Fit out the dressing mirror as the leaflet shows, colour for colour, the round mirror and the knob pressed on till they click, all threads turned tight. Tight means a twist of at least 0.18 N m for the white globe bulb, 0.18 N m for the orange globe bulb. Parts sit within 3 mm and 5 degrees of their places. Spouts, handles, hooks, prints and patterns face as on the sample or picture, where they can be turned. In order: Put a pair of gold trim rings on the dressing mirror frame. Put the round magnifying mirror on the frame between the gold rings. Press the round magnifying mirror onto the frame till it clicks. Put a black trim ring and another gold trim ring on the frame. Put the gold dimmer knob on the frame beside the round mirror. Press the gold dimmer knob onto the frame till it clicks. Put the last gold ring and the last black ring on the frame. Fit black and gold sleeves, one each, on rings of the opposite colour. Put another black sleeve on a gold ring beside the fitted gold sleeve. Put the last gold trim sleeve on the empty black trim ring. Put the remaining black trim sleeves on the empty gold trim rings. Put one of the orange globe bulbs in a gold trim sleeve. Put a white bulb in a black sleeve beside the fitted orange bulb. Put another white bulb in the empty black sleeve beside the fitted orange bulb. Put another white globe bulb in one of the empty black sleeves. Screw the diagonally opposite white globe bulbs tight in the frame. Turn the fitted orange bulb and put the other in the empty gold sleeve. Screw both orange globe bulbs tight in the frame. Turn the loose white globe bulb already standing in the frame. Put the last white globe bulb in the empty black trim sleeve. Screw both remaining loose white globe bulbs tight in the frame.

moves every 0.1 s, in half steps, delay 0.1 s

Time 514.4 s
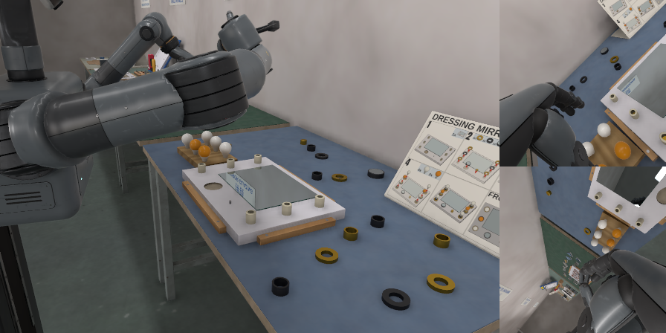C522 R488516515477459588498591542096t517487622i529606623m506607625r482607621e488527376 L453559569500600499403499474096t517513622i529394623m506393625r482393621e364571557

R513500501500506508500
R524500497500510515500
R536500496500516521500e501504496
R550500494500522529500e501504496
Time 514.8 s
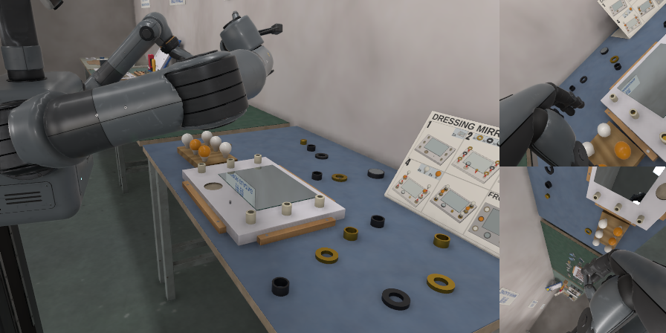C522 R494516515489457589492590543096t517487622i529606623m506607625r482607621e488527375 L453559569500600499403499474096t517513622i529394623m506393625r482393621e364571557

R562500491502526537500e500504494
R569502487504530545500e502510491
R576502482507532548500e502510491
R581502479512534551500e500504492
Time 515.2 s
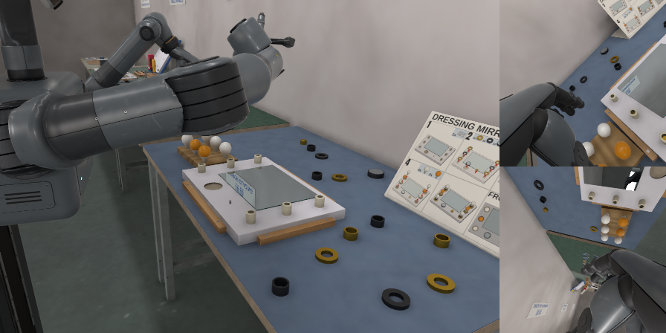C522 R510516512522456587474583549096t517487622i529606623m506607625r482607621e488529374 L453559569500600499403499474096t517513622i529394623m506393625r482393621e364571557

R582504474516534556500e499504490
R584504468519534559500e500506492
R581504464523532558500
R579504463529530558500
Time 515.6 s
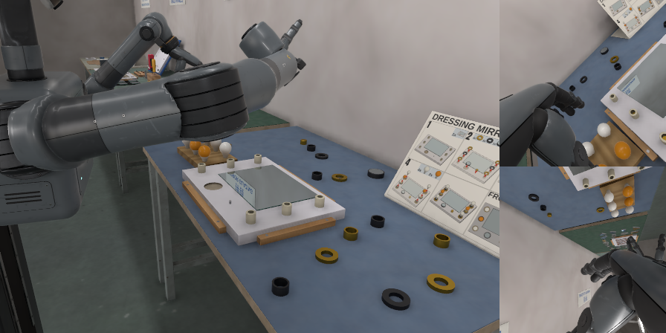C522 R530517505560462570457559569096t517487622i529606623m506607625r482607621e488530372 L453559569500600499403499474096t517513622i529394623m506393625r482393621e364571557

R573504463530528556500
R564504463531524549500e499508490
R556502463532520545500e499506490
R551502467533518543500e500506492
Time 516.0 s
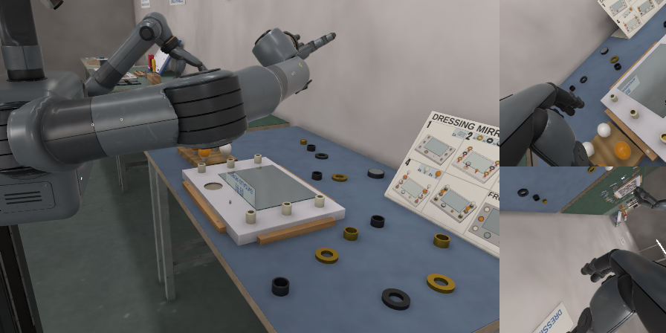C522 R545519496584477549455523586096t517487622i529606623m506607625r482607621e488532369 L453559569500600499403499474096t517513622i529394623m506393625r482393621e364571557

R545500468531514537500e500506494
R536502473527510530500e500508494
R529500477524508524500e498502492
R518500484518506518500e499500496
